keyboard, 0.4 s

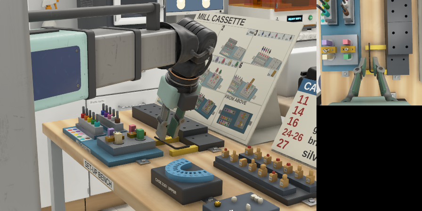R 19 345 1094, -21 91 36, 86 0 50, 18. Camera 390, 0 25 97, 100 1 0

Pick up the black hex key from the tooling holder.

> d1 f3
